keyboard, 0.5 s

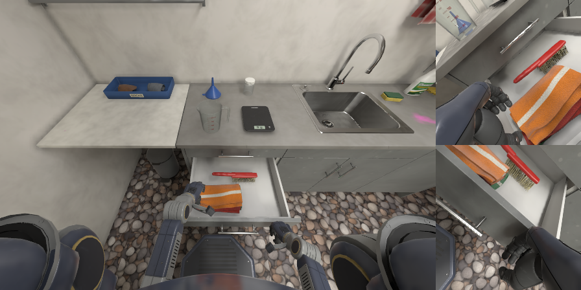R 270 826 83, 1 98 -22, -5 22 97, 12, tips 15 33 124, 21 60 125, 4 60 125, -13 61 122, -28 63 109. L -84 703 236, 6 100 3, -19 5 -98, 46, tips 15 -16 124, 21 -77 125, 4 -77 125, -13 -78 122, -27 -80 109. Base. Head 0 52. Camera 884, 0 79 62, 100 0 0

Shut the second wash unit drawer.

R> f2 w46 i3 L> x1
